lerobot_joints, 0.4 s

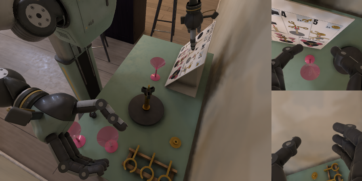R joints 32 137 -59 143 27 -15 -143, 488 -433 481, 98 7 -17, 0 -93 -38, 58, tips 0 -39 145, 23 37 147, 0 37 147, -23 37 147. L joints 124 44 -114 122 -72 4 -91, 519 200 303, 30 -2 -95, 21 -97 9, 50, tips 0 35 145, 23 -99 132, 0 -33 146, -23 -102 129. Torso joints 766. Base. Camera 570 -487 761, -28 53 -80, 88 48 1
{"right_j1.pos": 31.7, "right_j2.pos": 136.8, "right_j3.pos": -58.8, "right_j4.pos": 143.0, "right_j5.pos": 26.5, "right_j6.pos": -15.4, "right_j7.pos": -142.8, "right_grip.pos": 46, "right_thumb_x.pos": 0.0, "right_thumb_y.pos": -38.6, "right_thumb_z.pos": 145.2, "right_index_x.pos": 23.0, "right_index_y.pos": 36.8, "right_index_z.pos": 146.7, "right_middle_x.pos": 0.0, "right_middle_y.pos": 36.8, "right_middle_z.pos": 146.7, "right_ring_x.pos": -23.0, "right_ring_y.pos": 36.8, "right_ring_z.pos": 146.7, "left_j1.pos": 124.5, "left_j2.pos": 44.3, "left_j3.pos": -114.1, "left_j4.pos": 122.4, "left_j5.pos": -72.2, "left_j6.pos": 4.0, "left_j7.pos": -90.9, "left_grip.pos": 40, "left_thumb_x.pos": 0.0, "left_thumb_y.pos": 35.0, "left_thumb_z.pos": 144.6, "left_index_x.pos": 23.0, "left_index_y.pos": -99.0, "left_index_z.pos": 132.4, "left_middle_x.pos": 0.0, "left_middle_y.pos": -32.7, "left_middle_z.pos": 146.4, "left_ring_x.pos": -23.0, "left_ring_y.pos": -102.5, "left_ring_z.pos": 129.0, "t1.pos": 766.1, "forward.pos": 0.0, "left.pos": 0.0, "turn_left.pos": 0.0}

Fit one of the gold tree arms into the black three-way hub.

{"right_j1.pos": 33.3, "right_j2.pos": 135.4, "right_j3.pos": -59.7, "right_j4.pos": 142.5, "right_j5.pos": 24.3, "right_j6.pos": -15.2, "right_j7.pos": -136.8, "right_grip.pos": 46, "right_thumb_x.pos": 0.0, "right_thumb_y.pos": -37.8, "right_thumb_z.pos": 144.8, "right_index_x.pos": 23.0, "right_index_y.pos": 36.4, "right_index_z.pos": 146.3, "right_middle_x.pos": 0.0, "right_middle_y.pos": 36.4, "right_middle_z.pos": 146.3, "right_ring_x.pos": -23.0, "right_ring_y.pos": 36.4, "right_ring_z.pos": 146.3, "left_j1.pos": 124.5, "left_j2.pos": 44.3, "left_j3.pos": -114.2, "left_j4.pos": 122.4, "left_j5.pos": -72.2, "left_j6.pos": 3.9, "left_j7.pos": -90.9, "left_grip.pos": 39, "left_thumb_x.pos": 0.0, "left_thumb_y.pos": 35.4, "left_thumb_z.pos": 144.6, "left_index_x.pos": 23.0, "left_index_y.pos": -103.0, "left_index_z.pos": 128.5, "left_middle_x.pos": 0.0, "left_middle_y.pos": -32.9, "left_middle_z.pos": 146.5, "left_ring_x.pos": -23.0, "left_ring_y.pos": -101.8, "left_ring_z.pos": 129.4, "t1.pos": 766.3, "forward.pos": -0.1, "left.pos": -0.1, "turn_left.pos": 0.0}
